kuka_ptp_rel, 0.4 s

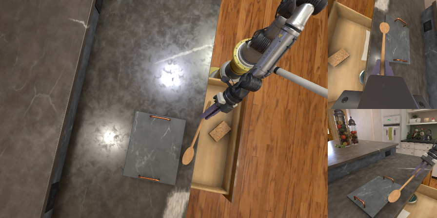R joints -23 -21 40 106 -35 20 0, 407 119 1037, 65 5 -76, 61 -63 48, 11. Camera 600 92 1945, -7 -10 -99, -82 57 0

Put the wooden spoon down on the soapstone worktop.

PTP_REL {A1 10.61, A2 7.28, A3 -12.49, A4 -2.36, A5 23.14, A6 3.45, A7 -30.23}
GRIP(0.3)
